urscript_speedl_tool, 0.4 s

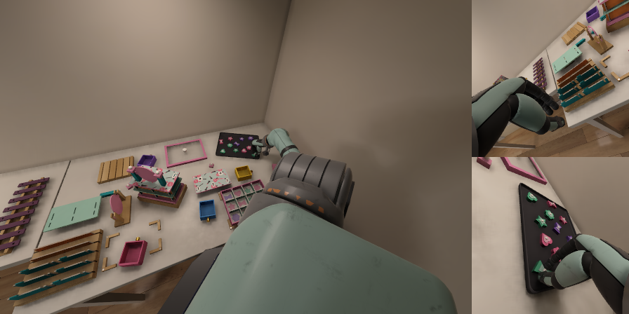R 137 619 584, 0 100 0, -68 0 73, 0, tips 13 30 105, 13 48 106, 5 37 59. L -466 442 -76, 0 100 0, 59 0 -80, 14, tips 13 -26 105, 17 -52 106, 3 -52 106. Base. Head -59 46. Camera 637, 4 75 66, 100 -5 0

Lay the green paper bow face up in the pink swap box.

speedl(in_tool([0.000, 0.001, -0.033, 0.00, 0.00, 0.00]), a=5) # right
rq_move(255) # right
set_thumb([0.000, 0.000, 0.000]) # right
set_index([0.000, 0.000, 0.000]) # right
set_middle([0.000, 0.000, 0.000]) # right
speedl(in_tool([0.000, 0.000, 0.000, 0.00, 0.00, 0.00]), a=5) # left
rq_move(210) # left
set_thumb([0.000, 0.000, 0.000]) # left
set_index([0.000, 0.000, 0.000]) # left
set_middle([0.000, 0.000, 0.000]) # left
set_base([0.000, 0.000, 0.000])
set_head([0.00, 0.00])
